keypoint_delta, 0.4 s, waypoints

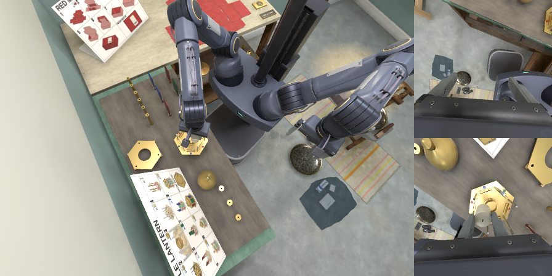R -11 765 280, 1 100 0, -97 1 26, 34. L 363 603 197, 0 100 0, -71 0 71, 110. Base. Camera 908, 5 94 33, 100 -5 0

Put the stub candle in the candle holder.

R479539519467500510533499493 L500500500500500500500500500 B500500500
